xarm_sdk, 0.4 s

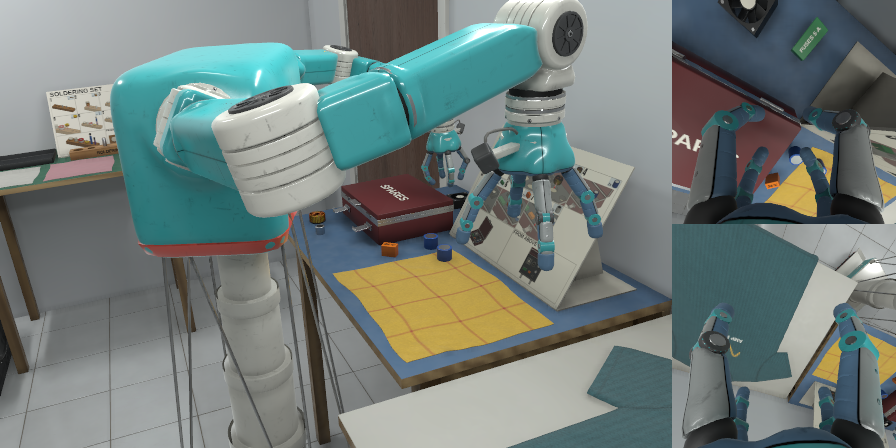R 438 -416 344, 0 0 -100, 0 100 0, 126, tips 0 -73 123, 72 0 123, 0 72 123, -72 0 123. L 444 431 133, 7 1 -100, 99 15 7, 58, tips 0 36 123, 36 0 124, 0 -35 123, -36 0 123. Base. Camera 275 -1046 620, -8 92 -37, 100 5 -7
right.set_servo_cartesian([437.9, -416.3, 343.9, -179.8, -0.1, -180.0])
right.set_gripper_position(850)
right.move_thumb(0.0, -72.6, 123.2)
right.move_index(72.4, 0.0, 123.3)
right.move_middle(0.0, 72.4, 123.3)
right.move_ring(-72.4, 0.0, 123.3)
left.set_servo_cartesian([444.4, 431.3, 132.7, 176.0, -0.2, 98.6])
left.set_gripper_position(388)
left.move_thumb(0.0, 35.7, 123.1)
left.move_index(36.0, 0.0, 123.6)
left.move_middle(0.0, -35.2, 123.5)
left.move_ring(-36.0, 0.0, 123.2)
base.move(0.0, 0.0, 0.0)

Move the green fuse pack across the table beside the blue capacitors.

right.set_servo_cartesian([438.0, -416.3, 343.8, -179.8, -0.1, -180.0])
left.set_servo_cartesian([472.1, 447.1, 132.6, 175.2, 1.0, 115.6])
left.set_gripper_position(386)
left.move_thumb(0.0, 35.2, 123.0)
left.move_index(36.1, 0.0, 123.5)
left.move_middle(0.0, -36.2, 123.4)
left.move_ring(-36.1, 0.0, 123.1)
